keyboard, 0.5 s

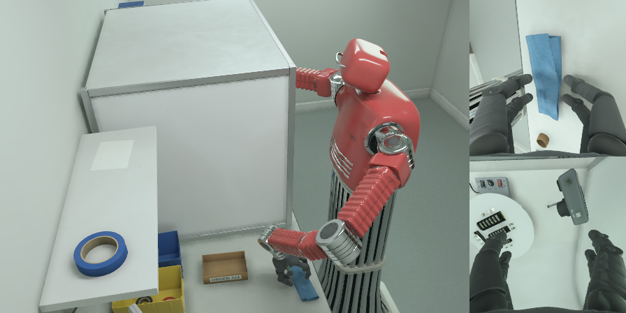R -62 1052 1568, 0 100 0, 15 0 -99, 126, tips 18 -74 147, 18 74 147, -18 74 147, -18 -74 147. L 161 1333 1097, 40 91 6, -90 41 -14, 49, tips 19 33 147, 18 -32 147, -18 -34 147, -18 34 147. Camera 1365, -3 58 82, 100 5 0

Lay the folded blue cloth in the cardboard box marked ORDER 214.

L> d16 r27 w2 k3 j20
